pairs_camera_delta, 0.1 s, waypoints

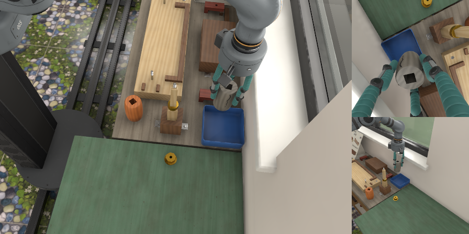R 141 -68 813, -7 48 87, -98 15 -16, 56. Base. Camera 872, 5 -49 -87

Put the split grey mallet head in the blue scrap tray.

position x=-1 y=+28 z=+48 rotation rx=-0.3 ry=+1.3 rz=+0.1 grip=-9 | base forward=+0 left=+0 turn_left=+0.0
